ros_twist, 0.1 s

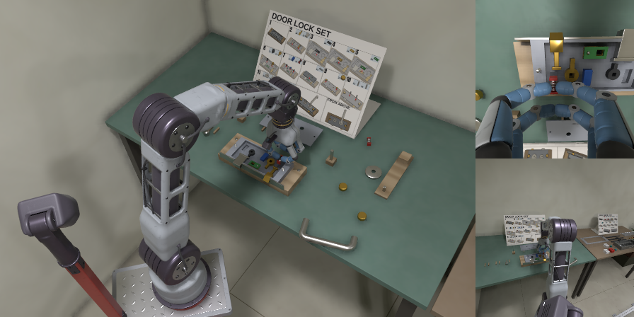R 571 -372 68, 1 0 -100, 72 69 0, 5, tips 18 -11 131, 18 10 132, -18 6 129, -18 -6 129. Base. Camera -295 -185 1143, 64 -3 -77, -17 -98 -10

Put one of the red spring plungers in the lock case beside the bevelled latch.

twist: {linear: {x: -0.004, y: -0.005, z: -0.035}, angular: {x: 0.07, y: 0.06, z: -0.09}}
gripper: {position: 0.000}
thumb: {thumb_x: 0.000, thumb_y: 0.000, thumb_z: 0.000}
index: {index_x: 0.000, index_y: 0.000, index_z: 0.000}
middle: {middle_x: 0.000, middle_y: 0.000, middle_z: 0.000}
ring: {ring_x: 0.000, ring_y: 0.000, ring_z: 0.000}
cmd_vel: {linear: {x: 0.000, y: 0.000}, angular: {z: 0.00}}
